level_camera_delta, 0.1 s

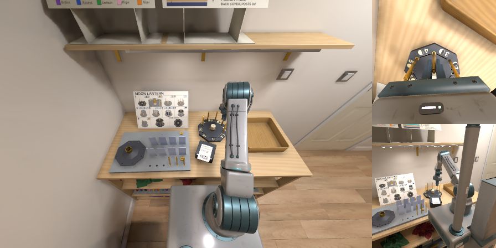R 297 704 672, 0 100 0, 53 0 -85, 9. Base. Head -1 49. Camera 811, 0 75 66, 100 0 0

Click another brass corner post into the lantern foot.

R500500500500500500517 E500500
